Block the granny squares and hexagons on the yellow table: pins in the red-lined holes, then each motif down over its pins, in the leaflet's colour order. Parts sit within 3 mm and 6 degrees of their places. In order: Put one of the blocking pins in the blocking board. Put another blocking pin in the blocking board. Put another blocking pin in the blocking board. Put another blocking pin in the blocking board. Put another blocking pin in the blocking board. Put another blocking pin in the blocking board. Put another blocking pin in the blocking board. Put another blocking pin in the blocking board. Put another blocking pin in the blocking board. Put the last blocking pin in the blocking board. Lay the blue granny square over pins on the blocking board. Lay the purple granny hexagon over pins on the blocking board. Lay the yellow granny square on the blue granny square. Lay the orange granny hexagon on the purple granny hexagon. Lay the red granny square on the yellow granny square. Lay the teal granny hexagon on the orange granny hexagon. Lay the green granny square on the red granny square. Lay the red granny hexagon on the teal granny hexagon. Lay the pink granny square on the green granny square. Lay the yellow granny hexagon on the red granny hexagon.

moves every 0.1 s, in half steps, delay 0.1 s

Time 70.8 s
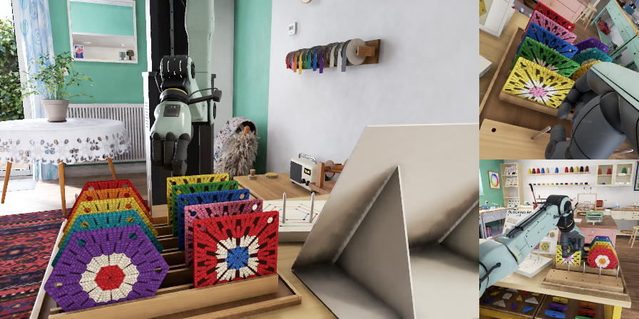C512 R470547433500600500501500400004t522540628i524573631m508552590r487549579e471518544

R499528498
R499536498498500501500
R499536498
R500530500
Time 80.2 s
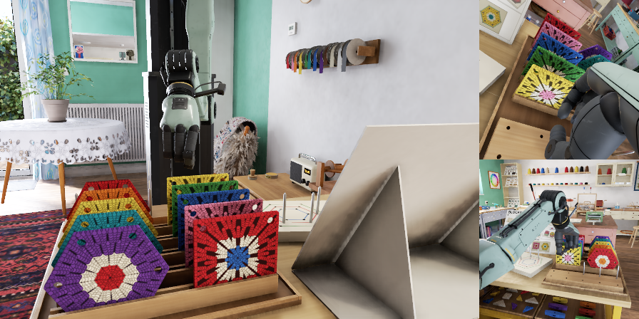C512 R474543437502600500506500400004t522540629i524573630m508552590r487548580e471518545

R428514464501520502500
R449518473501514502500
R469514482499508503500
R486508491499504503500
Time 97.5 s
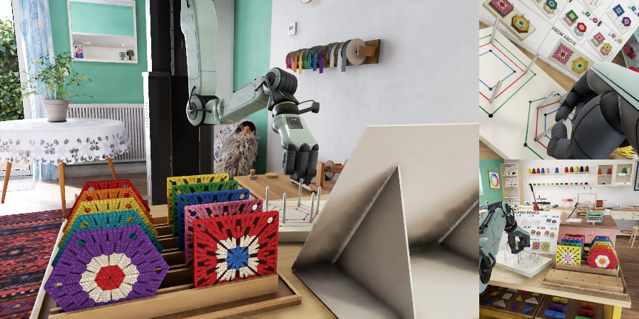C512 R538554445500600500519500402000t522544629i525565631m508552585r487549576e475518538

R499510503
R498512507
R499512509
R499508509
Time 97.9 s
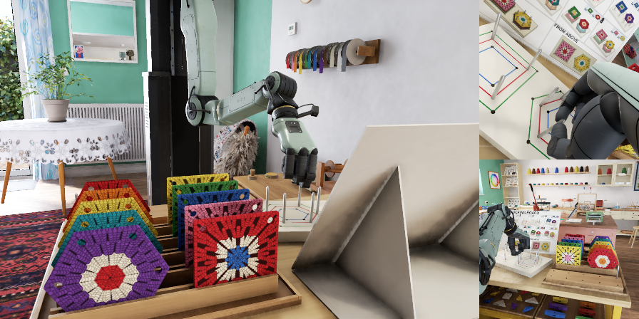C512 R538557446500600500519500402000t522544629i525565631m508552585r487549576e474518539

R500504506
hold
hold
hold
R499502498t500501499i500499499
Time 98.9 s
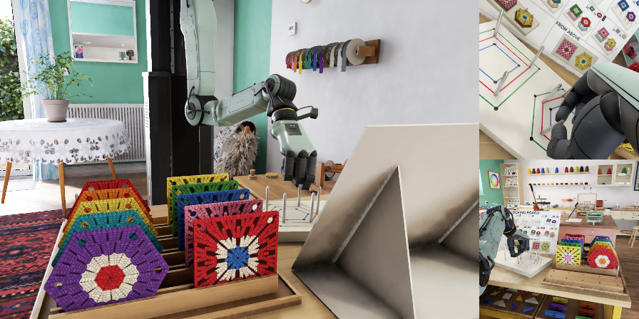C512 R538558447500600500519500402000t521542629i525567631m508552585r487549576e473518540

Rt500495500i499505500
Rt501496500i499506500m500500502r500500502
Rt500499500i499505499m500500503r500500503
R501492502r500500503
R501480502t500501500m500500502r500500502
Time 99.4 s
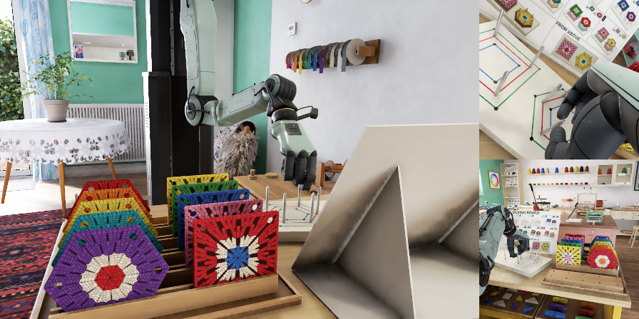C512 R538558447500600500519500402005t522538629i524573631m508552587r487548577e473518540

R495454498
R485422495500502500500m500500501
R467412492500504500500
R443428486500508500500
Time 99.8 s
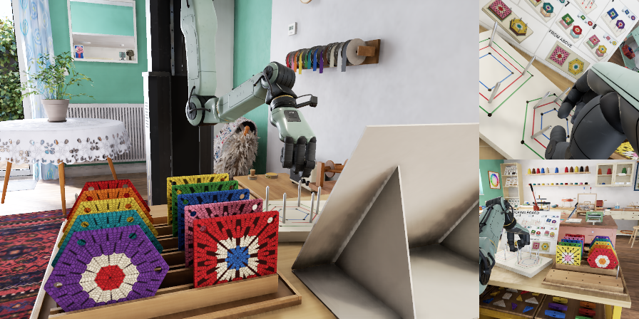C512 R537547447500600499518499402004t522539629i524574631m508552589r487548579e475518538

R418456478501512502500
R397484472503514501500
R382502469500516500500
R375508467501516502500
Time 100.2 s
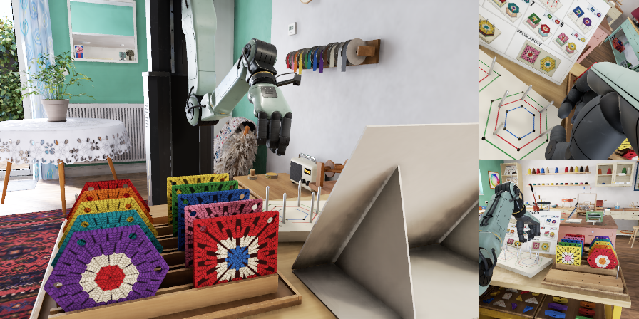C512 R523536443500600500512499401004t522539629i524574631m508552589r487548579e473518538

R373508466501518502500
R373510466499518503500
R370512465499518503500
R370510465499518503500
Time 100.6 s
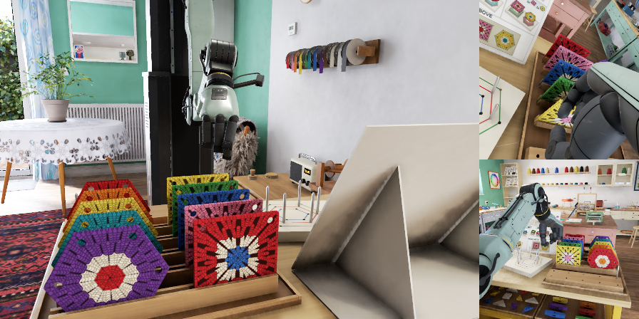C512 R492538435501600500497500400004t522539629i524574631m508552589r487548579e471518541

R371510467499518503500
R373510466499518503500
R372508464499518503500
R370508465499518503500
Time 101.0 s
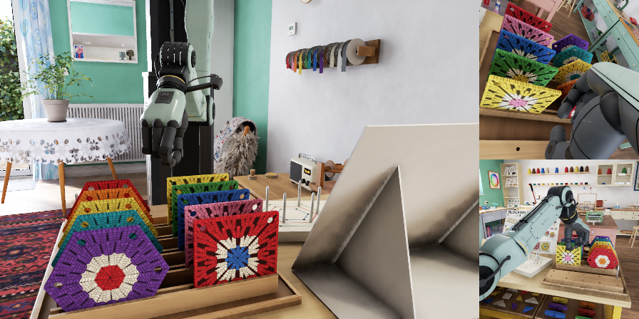C512 R463540427501600500484500401004t522539629i524574631m508552589r487548579e470518536

R373510466499518503500
R380510468499518503500
R396514470499516503500
R415522475499512503500
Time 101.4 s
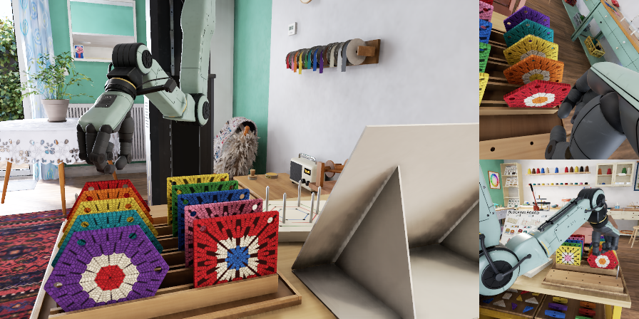C512 R435543420501600500471500404004t522539629i524574631m508552589r487548579e465517526

R440522485500508504500
R467516492500506504500
R483508496
hold
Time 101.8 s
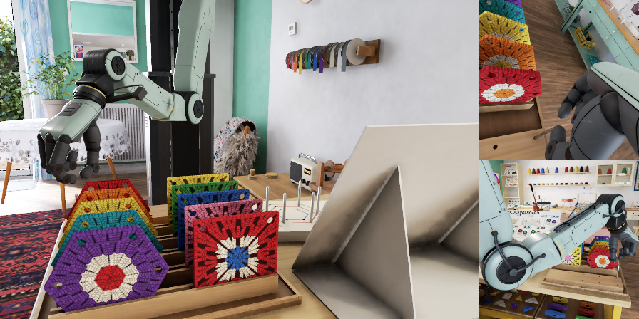C512 R422546416500600500465500406004t522539629i524574631m508552589r487548579e461516521

R499500498500500500500
hold
hold
R503504501
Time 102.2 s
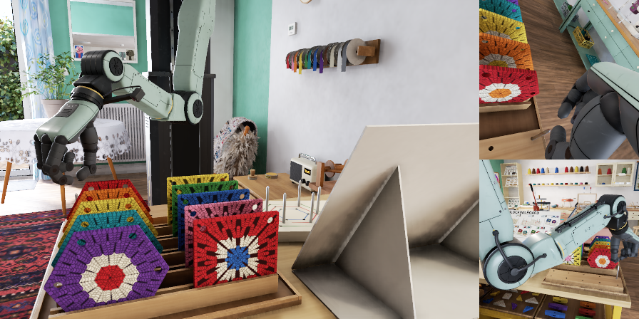C512 R420547416500600500464500407004t522539629i524574631m508552589r487548579e460515520

R503508501
R500518500
R498532501
R498538501
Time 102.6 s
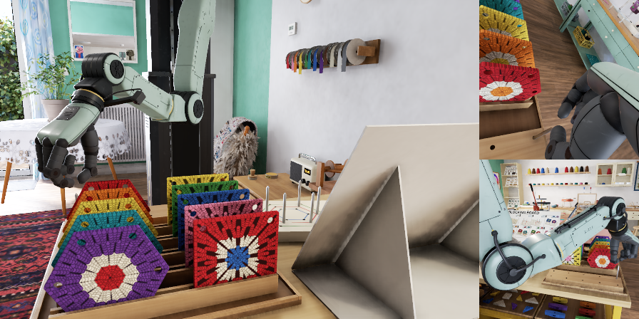C512 R421548416500600500464500407004t522539629i524574631m508552589r487548579e461516521

R499536503
R501526502
R501516502
hold
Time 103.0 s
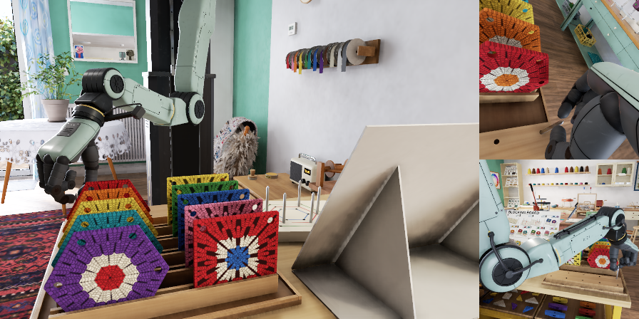C512 R420557416500600500464500407004t522539629i524574631m508552589r487548579e461516523

R500502500
hold
Rt500504500i500496500
Rt500505500i500495500
Ri500495500
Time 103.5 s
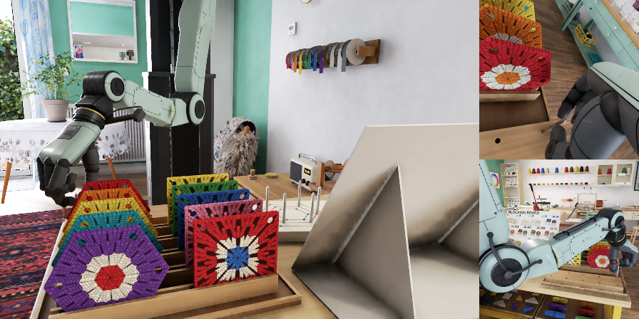C512 R420558416500600500464500407003t522540629i524573631m508552589r487548579e462516523

Rt500503500i500495500
Rt500503500i500495500
Rt500504500i501495500
Rt500500499i500499499
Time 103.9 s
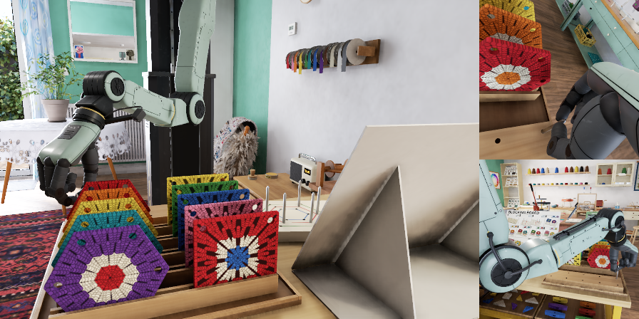C512 R420558416500600500464500407000t522545629i524567631m508552589r487548579e462516523

Rm500500498r500500498
Rt501500498m500500497r500500497
Rt501502499i500498499m500500497
Rm500500498r500500498
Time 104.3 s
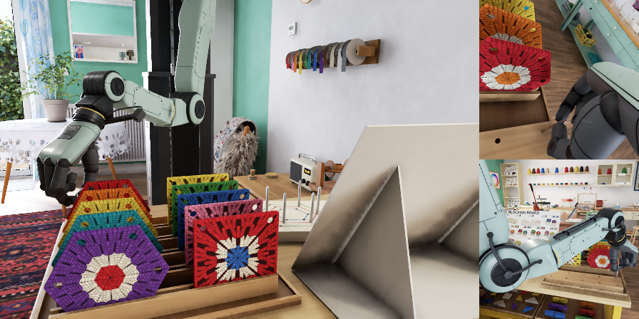C512 R420558416500600500464500407000t522544629i525567631m508552587r487549578e462516523

hold
Rm500500499
R500494500
R500482500
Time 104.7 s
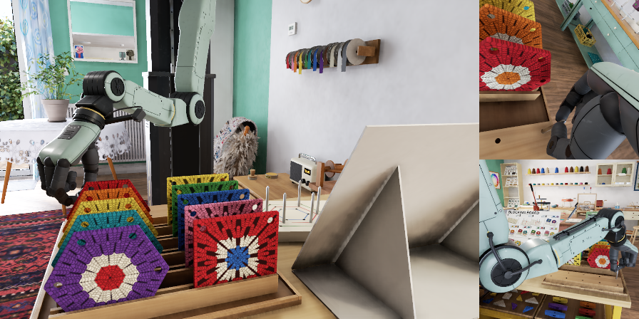C512 R420558416500600500464500407000t522544629i525566631m508552585r487549576e462516523

R500456500
R500424500
R507408502
R517408504500496500500
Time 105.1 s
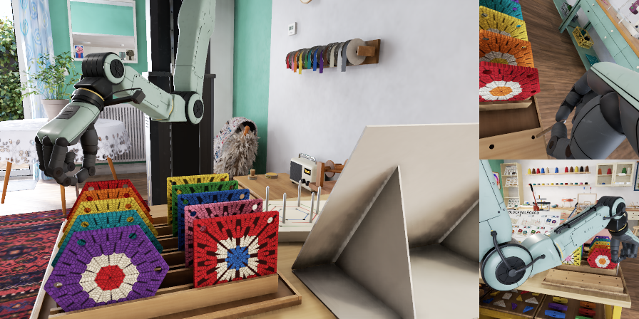C512 R420545416500600499464499407000t522544629i525566631m508552585r487548576e461516521

R536430510502490499500
R560462515502486499500
R582488524502480499500
R602502529502474499500
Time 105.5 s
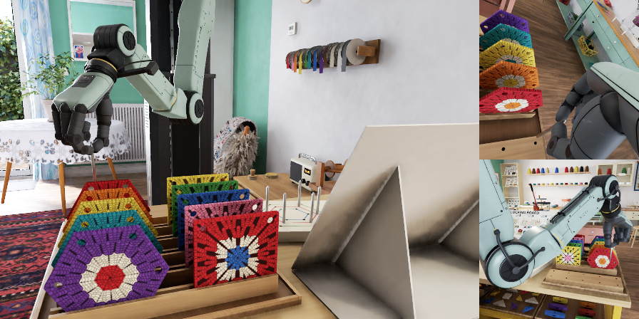C512 R428533418500600499470499405000t522544629i525566631m508552585r487548576e461515520

R613508531500472500500
R618512533499472498500
R620512532501470497500
R620512532501470497500
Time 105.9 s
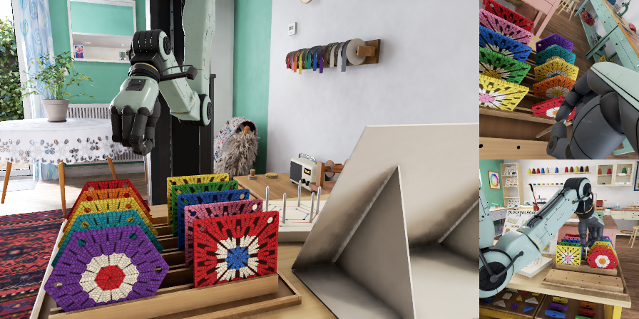C512 R456534426499600499493499400000t522544629i525566631m508552585r487548576e468518530

R620512532501470497500
R621512534501470497500
R621512534501470497500
R620512532501470497500
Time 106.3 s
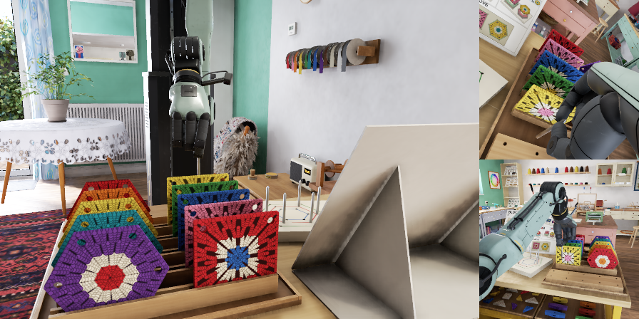C512 R482537433499600500516500401000t522544629i525566631m508552585r487548576e471518538

R620512532501470497500
R620512532501472497500
R610510530501474497500
R598508526499476496500
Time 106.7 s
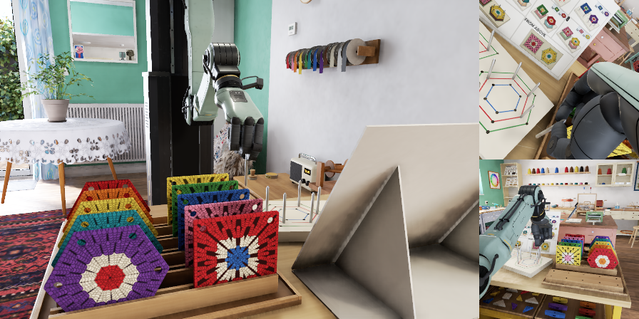C512 R506539440498600500534501406000t522544629i525566631m508552585r487549576e471518541

R577510521499480496500
R551516514501486497500
R528526506501492497500
R513534501
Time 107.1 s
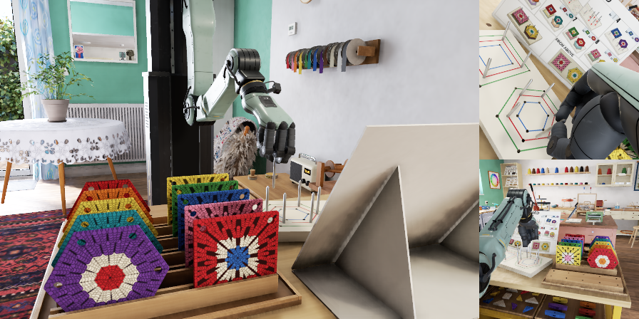C512 R523542445499600500549500413000t522544629i525566631m508552585r487548576e472518541

R504532500
R500518500
R500508500
hold
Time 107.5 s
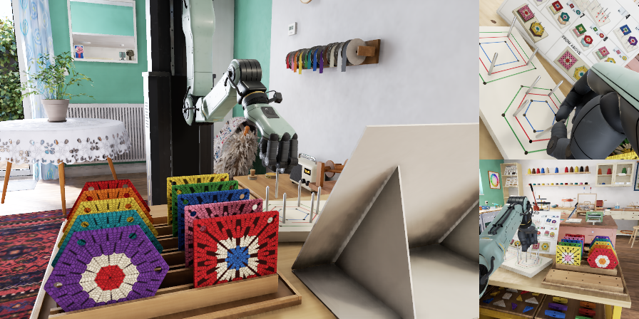C512 R524548445500600500549500413000t522544629i525566631m508552585r487548576e471518542

hold
hold
R499504503
R500510504
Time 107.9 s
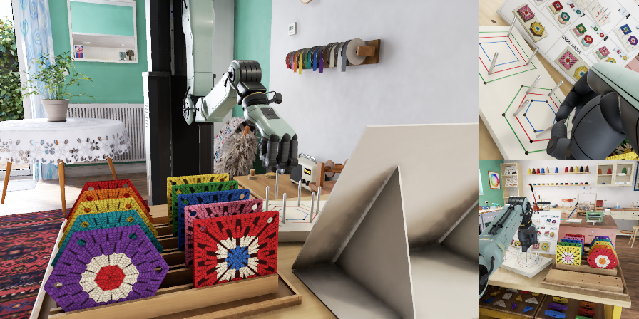C512 R525548445500600500549500413000t522544629i525566631m508552585r487549576e471518543

R500516506
R498518507
R499514503
R500510496
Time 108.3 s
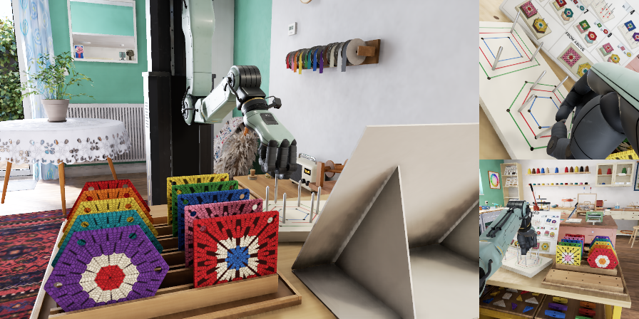C512 R524552446500600500549500413000t522544629i525566631m508552585r487548576e470518545

R500508494
R500508494
R499508496
R500508500
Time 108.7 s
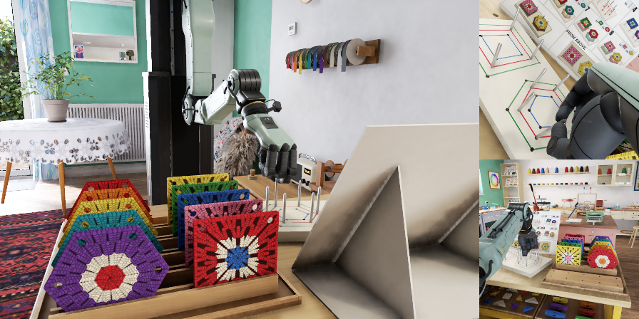C512 R524554445500600500549500413000t522544629i525566631m508552585r487549576e470518544

R499510503
R500512504
R500512506
R498510507
